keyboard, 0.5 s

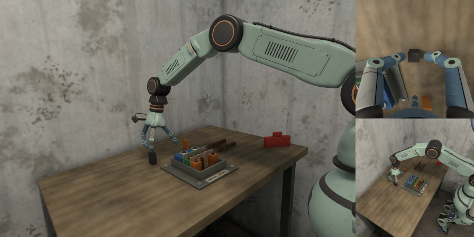R -126 322 851, -18 98 -11, 1 11 99, 99, tips 0 -30 147, 26 15 146, -97 56 127. Base. Camera 397, -1 24 97, 100 6 0

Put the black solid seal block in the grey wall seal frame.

> f25 s2
